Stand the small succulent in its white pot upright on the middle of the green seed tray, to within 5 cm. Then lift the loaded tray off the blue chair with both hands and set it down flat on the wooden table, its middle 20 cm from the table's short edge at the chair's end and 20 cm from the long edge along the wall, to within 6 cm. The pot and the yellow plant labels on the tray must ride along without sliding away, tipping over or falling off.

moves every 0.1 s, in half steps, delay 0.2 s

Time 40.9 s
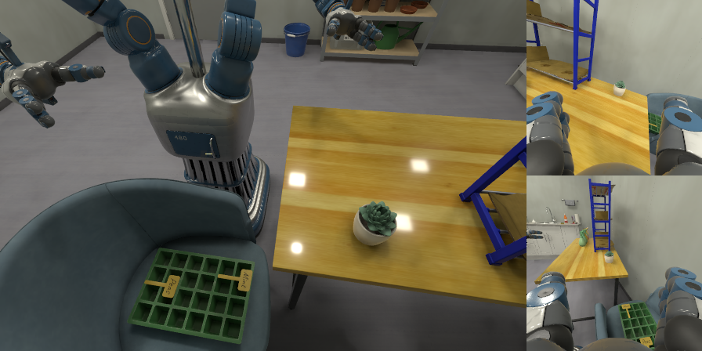C552 R400559353595507469469502405115t500428616i515570617m485570617e349503427 L556569431515507401405473484114t500572616i515429617m485429617e488520505

hold
L502500499
L502502493506500501500
L508504484514500504500e506482485
L515506473521500507500e511474476
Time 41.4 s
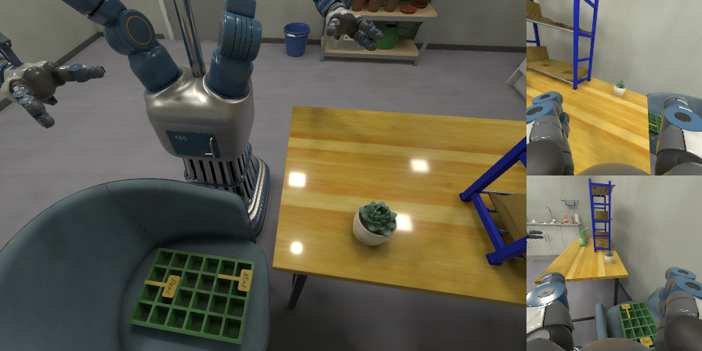C552 R400559353595507469469502405115t500428616i515570617m485570617e349503427 L556569431515507401405473484114t500572616i515429617m485429617e488520505

L520508464529500508500e517464464
L523512454537498509500e520456451
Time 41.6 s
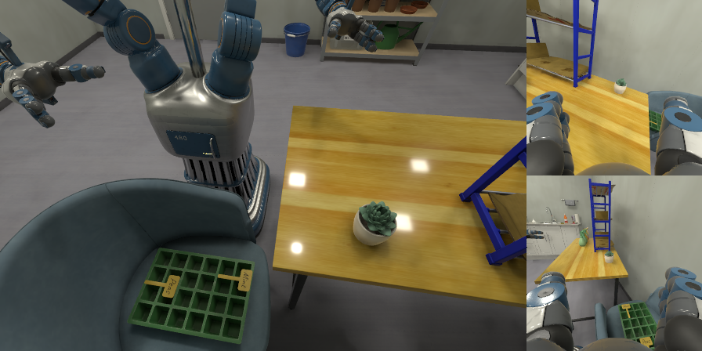C552 R400559353595507469469502405115t500428616i515570617m485570617e349503427 L557569429515512402406472482114t500572616i515429617m485429617e489518503

L525516445542494508500e523450439
L529518437545492505500e526448426
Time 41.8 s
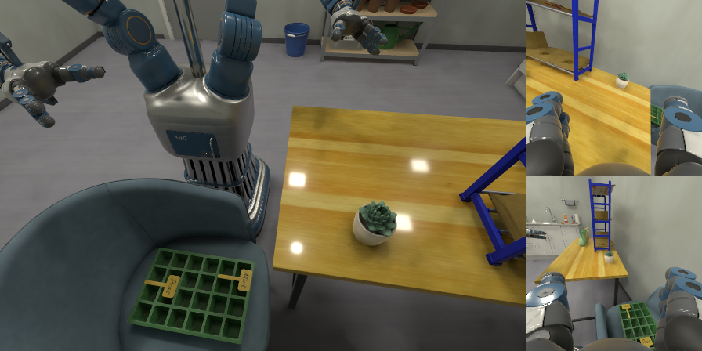C552 R400559353595507469469502405115t500428616i515570617m485570617e349503427 L559570425514523404406472479114t500572616i515429617m485429617e491515499

L533520428545490503500e527448415
L533522418546486500500e530452405
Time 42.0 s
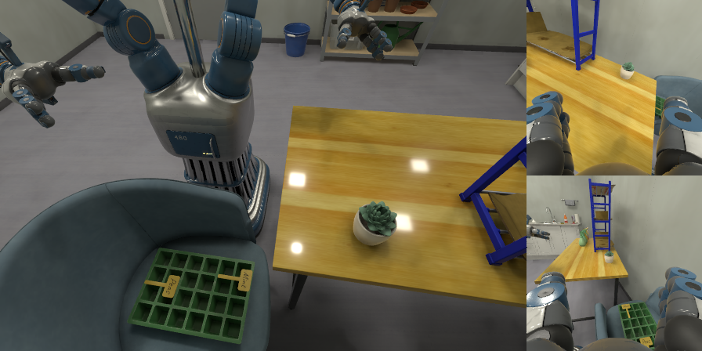C552 R400559353595507469469502405115t500428616i515570617m485570617e349503427 L562572419515539409408473473114t500572616i515429617m485429617e493509492

L530522408542484495500e528456397
L524524397538484490500e530464390
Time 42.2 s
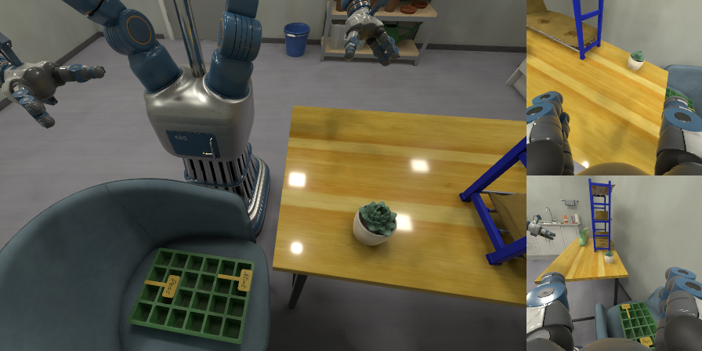C552 R400559353595507469469502405115t500428616i515570617m485570617e349503427 L566574411517554418409477465114t500572616i515429617m485429617e497503483

L515528386533486487500e529474385
L503532378523488484500
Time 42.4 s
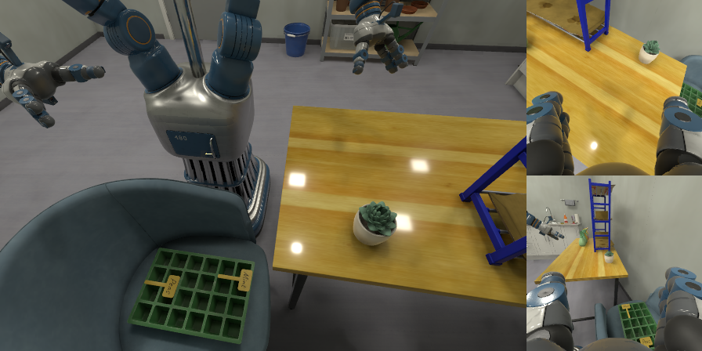C552 R400559353595507469469502405115t500428616i515570617m485570617e349503427 L569577401523567429411485457114t500572616i515429617m485429617e500498471

L490536373515490483500
L476540372506492485500
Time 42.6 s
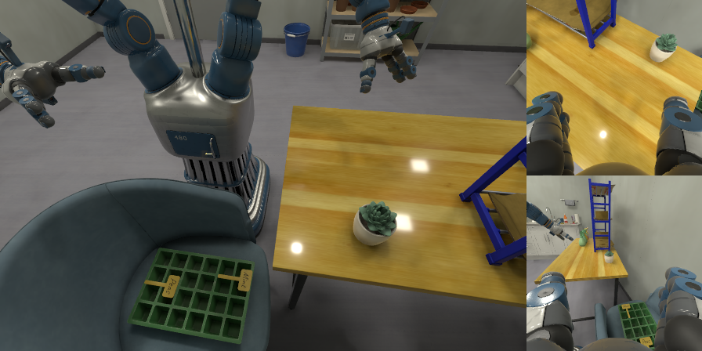C552 R400559353595507469469502405115t500428616i515570617m485570617e349503427 L571580388530575440413495451114t500572616i515429617m485429617e504495458

L461542373500496487500
L448542378494498489500
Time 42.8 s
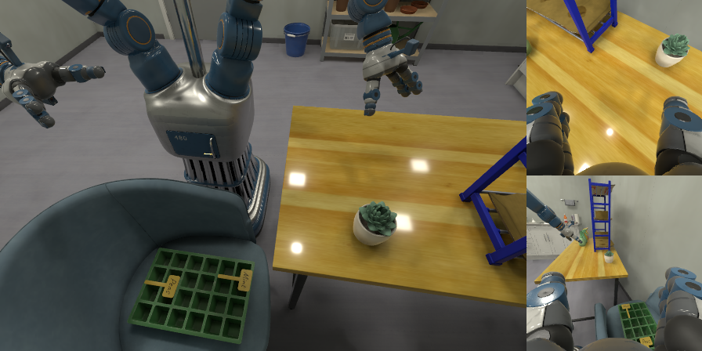C552 R400559353595507469469502405115t500428616i515570617m485570617e349503427 L570584374536576446415504448114t500572616i515429617m485429617e506494444

L439542387488500494500
L435540401486502498500
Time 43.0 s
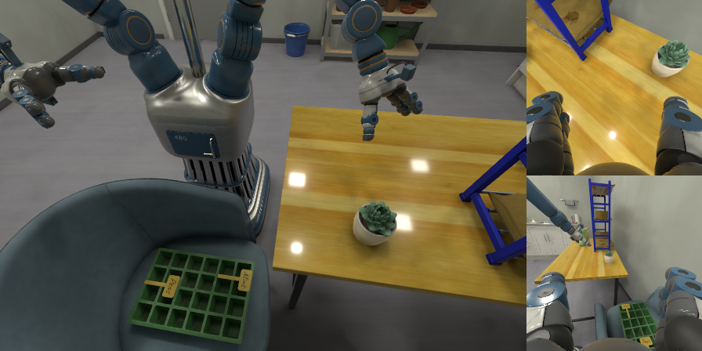C552 R400559353595507469469502405115t500428616i515570617m485570617e349503427 L566589359541575447416508446114t500572616i515429617m485429617e509496432

L437536420487502500500e512524437
L443530438487502503500
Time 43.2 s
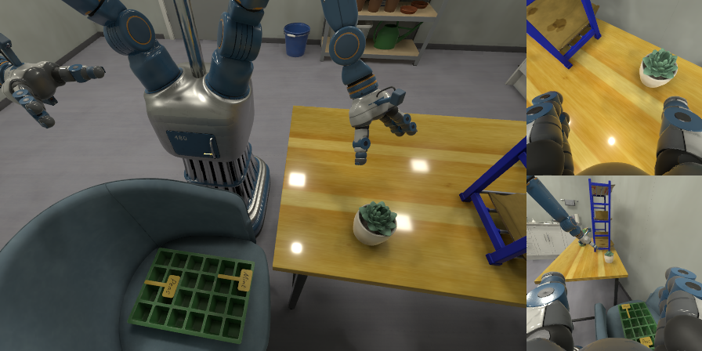C552 R400559353595507469469502405115t500428616i515570617m485570617e349503427 L559594346543571445416508446114t500572616i515429617m485429617e510498422

L456522453490502503500
L467514468492502503500
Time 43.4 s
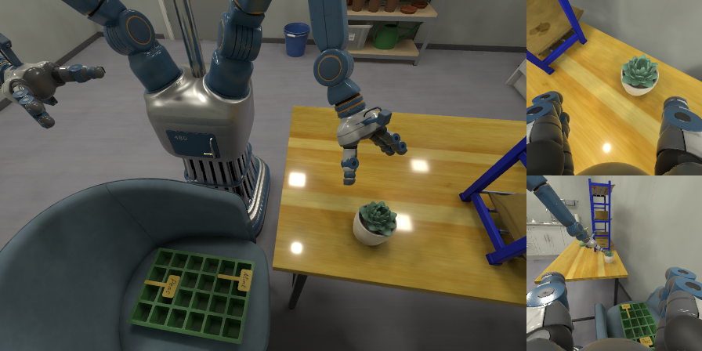C552 R400559353595507469469502405115t500428616i515570617m485570617e349503427 L552599337542569441416505446114t500572616i515429617m485429617e511501414

L480508485
hold
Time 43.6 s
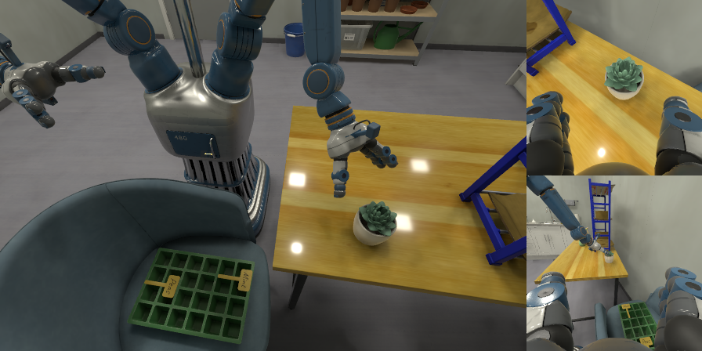C552 R400559353595507469469502405115t500428616i515570617m485570617e349503427 L547601332541567438416502446114t500572616i515429617m485429617e512503410

hold
hold
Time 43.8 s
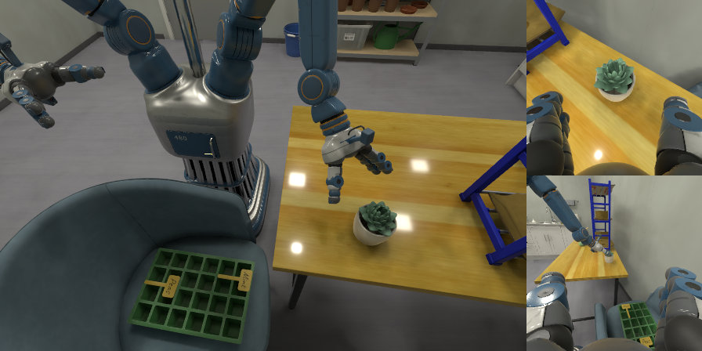C552 R400559353595507469469502405115t500428616i515570617m485570617e349503427 L544602330540566437416500446114t500572616i515429617m485429617e512504408

L507510489t500499500i500501500m500501500
L513522477500502500500t500495500i500505500m500505500
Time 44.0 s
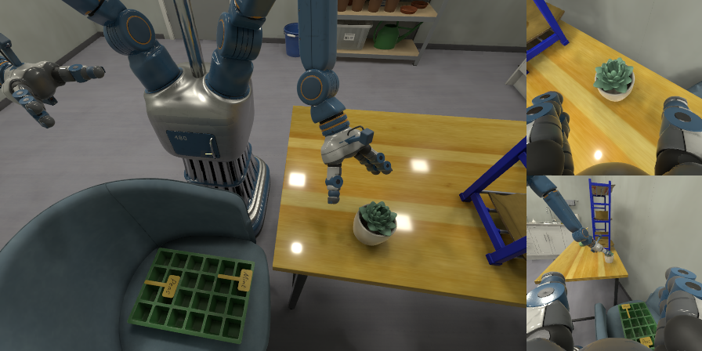C552 R400559353595507469469502405115t500428616i515570617m485570617e349503427 L544602330540566437416500446114t500572616i515429617m485429617e512504408

L518534468
L523538464t500495500i500505500m500505500
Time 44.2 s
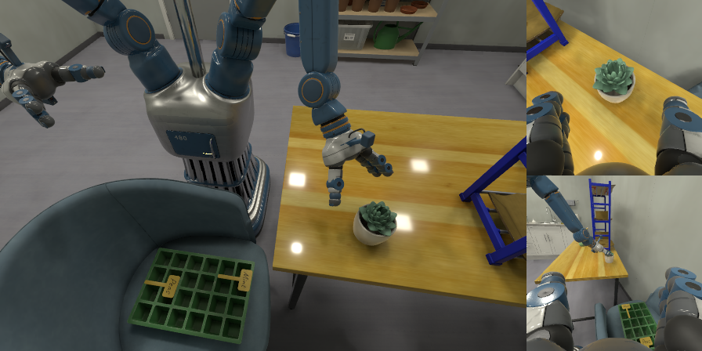C552 R400559353595507469469502405115t500428616i515570617m485570617e349503427 L545604328540566437415500447114t500571616i515430617m485430617e512504407

L523540464t500499500i500501500m500501500
L521538466t500492502i500506501m500506501
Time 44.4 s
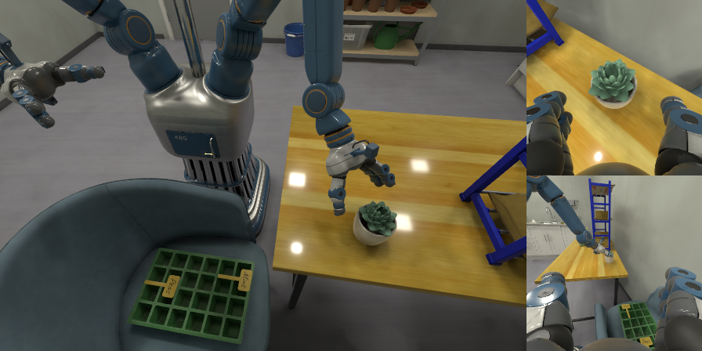C552 R400559353595507469469502405115t500428616i515570617m485570617e349503427 L548608324540566437415500447111t500568616i515434618m485434618e514508403

L518532468t500498500i500501500m500501500
L516526475t500493501i500505501m500505501
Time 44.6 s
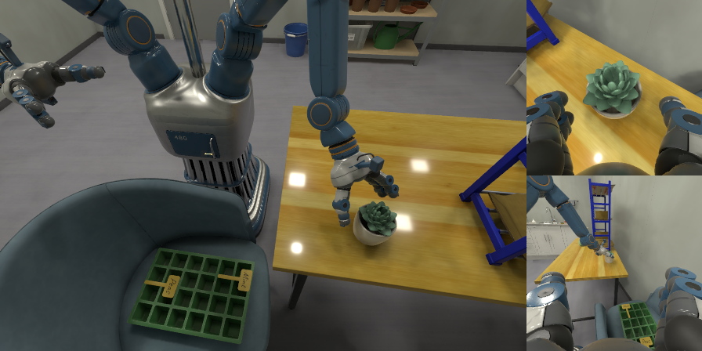C552 R400559353595507469469502405115t500428616i515570617m485570617e349503427 L550613320540566437415500447108t500566616i515435618m485435618e516512398

L512518483t500499499i500502499m500502499
L507510489t500494499i500508499m500508499
